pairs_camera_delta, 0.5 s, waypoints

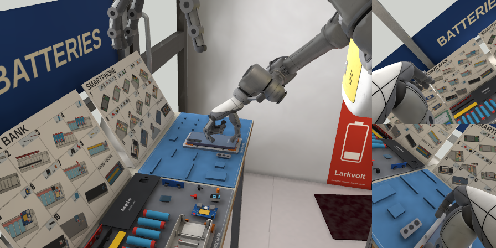R 120 57 1174, 1 95 30, -100 3 -5, 32, tips 14 17 125, 16 83 124, 6 47 80, -11 44 71. L -36 -127 540, 1 90 43, 96 11 -25, 104, tips 9 10 133, 25 -112 135, 6 -113 135, -11 -113 131. Base. Camera 1464, -1 -90 -43

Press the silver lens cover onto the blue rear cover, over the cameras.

R: position x=+9 y=+21 z=-13 rotation rx=-1.7 ry=+22.5 rz=+11.1 grip=-1 thumb thumb_x=+1 thumb_y=+1 thumb_z=-2 index index_x=+0 index_y=+0 index_z=+0 middle middle_x=+0 middle_y=+0 middle_z=+0 ring ring_x=+0 ring_y=+0 ring_z=+1 | L: position x=+0 y=+0 z=+0 | base forward=+0 left=+0 turn_left=+0.0
